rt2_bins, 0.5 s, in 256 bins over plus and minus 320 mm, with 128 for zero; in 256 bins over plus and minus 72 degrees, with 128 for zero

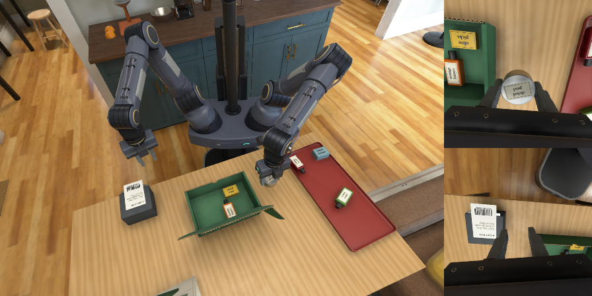R 414 -320 212, -2 0 -100, -49 87 1, 35. L 460 128 123, 0 0 -100, -35 94 0, 54. Base. Camera 915 -4 901, -62 -5 -78, 0 100 -6

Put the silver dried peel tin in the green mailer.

0 128 128 128 128 128 128 173 153 76 130 128 128 128 148 128 128 128
